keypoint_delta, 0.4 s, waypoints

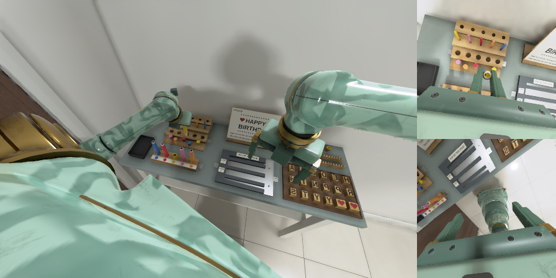R 165 358 195, 0 100 0, 81 0 -59, 110. L -107 502 481, 13 86 49, 96 0 -26, 17. Base. Camera 1489, 0 79 62, 100 0 0

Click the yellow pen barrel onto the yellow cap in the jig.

R500500500500500500500500500 L453515430482501502514501494 B500500500
